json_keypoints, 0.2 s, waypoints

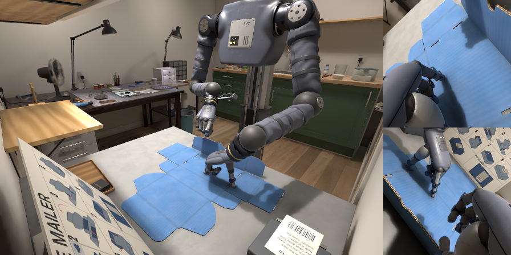R 367 49 88, 15 10 -98, 87 46 18, 13, tips 17 27 107, 17 67 108, 6 43 74, -10 40 66, -22 39 60. L 476 196 12, 2 0 -100, -11 99 -1, 71, tips 15 12 123, 16 -105 124, 6 -43 74, -10 -40 66, -21 -39 60. Base. Camera 931 529 440, -64 -66 -39, -72 69 0
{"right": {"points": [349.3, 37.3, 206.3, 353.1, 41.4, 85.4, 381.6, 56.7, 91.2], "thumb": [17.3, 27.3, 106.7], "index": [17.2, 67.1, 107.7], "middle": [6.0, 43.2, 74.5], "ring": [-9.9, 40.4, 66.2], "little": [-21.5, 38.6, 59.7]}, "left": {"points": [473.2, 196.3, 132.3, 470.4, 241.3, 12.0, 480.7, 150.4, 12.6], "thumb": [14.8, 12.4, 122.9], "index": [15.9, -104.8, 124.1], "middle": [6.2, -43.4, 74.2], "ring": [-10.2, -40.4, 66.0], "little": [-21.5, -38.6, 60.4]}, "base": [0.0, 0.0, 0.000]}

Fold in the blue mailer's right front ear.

{"right": {"points": [347.5, 18.8, 203.6, 353.1, 29.1, 83.0, 378.9, 48.5, 90.5], "thumb": [17.3, 26.8, 107.1], "index": [16.9, 67.1, 107.7], "middle": [5.9, 43.7, 74.4], "ring": [-10.0, 40.7, 66.3], "little": [-21.3, 38.5, 59.7]}, "left": {"points": [469.0, 196.7, 110.3, 464.7, 235.1, -9.6, 472.3, 158.5, -9.7], "thumb": [15.6, -4.7, 126.9], "index": [19.8, -91.0, 127.9], "middle": [6.2, -43.4, 74.1], "ring": [-9.5, -40.6, 66.3], "little": [-21.2, -38.6, 60.2]}, "base": [0.2, 0.0, 0.000]}
